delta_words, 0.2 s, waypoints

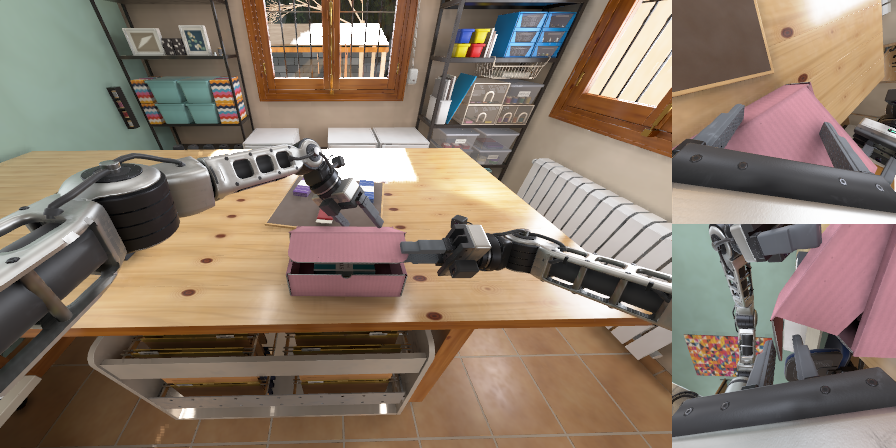R 127 302 301, -100 0 0, 0 96 27, 24. L 60 348 450, 60 80 0, 66 -49 -57, 101. Base. Head 0 38. Camera 450, 0 62 79, 100 0 0

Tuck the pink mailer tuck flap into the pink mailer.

R right 1 tipaway 0 L right 0 tipaway 0 B500500500
